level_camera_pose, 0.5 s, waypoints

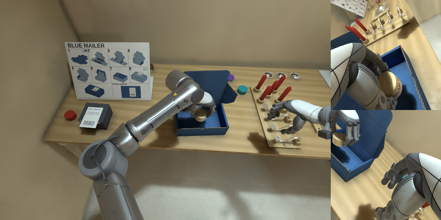R 411 547 332, -12 99 5, -33 -9 94, 48, tips 13 19 134, 25 83 135, 7 83 135, -12 83 132. L 150 628 431, 0 100 0, -98 0 -21, 44, tips 13 -20 134, 25 -79 135, 6 -80 136, -11 -74 131. Base. Camera 743, -1 81 59, 100 1 0
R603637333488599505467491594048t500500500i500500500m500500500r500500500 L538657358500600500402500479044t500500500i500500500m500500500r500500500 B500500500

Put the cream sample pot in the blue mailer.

L540657358500600500402500481029t500490498i499507499m500505499
